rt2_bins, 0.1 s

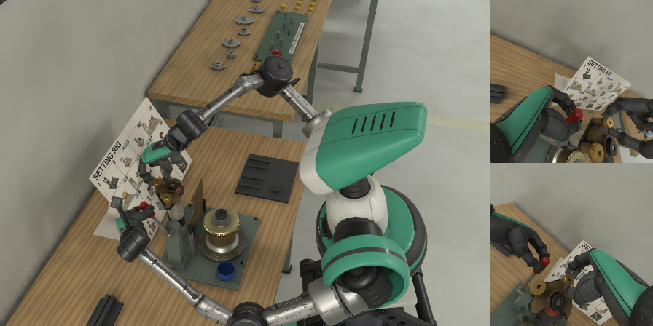R 582 -115 310, 0 1 -100, 99 -13 0, 18, tips 14 31 124, 24 63 125, 6 64 125, -10 41 57, -22 40 52. L 611 -48 262, -40 -87 -29, -83 21 51, 16, tips 15 -31 124, 23 -62 125, 6 -62 125, -10 -43 56, -22 -42 51. Base. Camera 337 922 1321, 0 -74 -67, -100 -1 1

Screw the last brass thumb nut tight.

0 129 128 128 128 127 87 247 128 128 128 128 128 128 128 128 128 128 128 128 128 128 128 128 128 128 128 128 128 251 128 128 128 128 128 128 128 128 128 128 128 128 128 128 128 128 128 128
